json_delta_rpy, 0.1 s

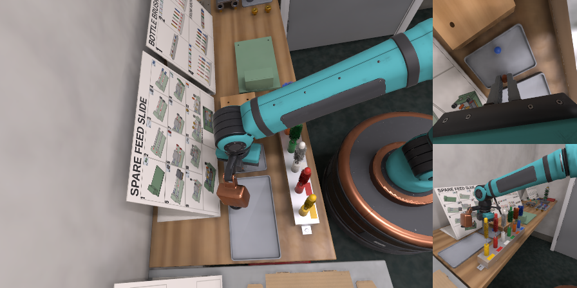R 680 -125 33, 0 0 -100, -87 50 0, 12. Camera 709 144 731, 3 -46 -89, -94 29 -18

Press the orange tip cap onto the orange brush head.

{"arm": {"position": {"x": -1.9, "y": -0.9, "z": 10.7}, "grip": 0.00}}
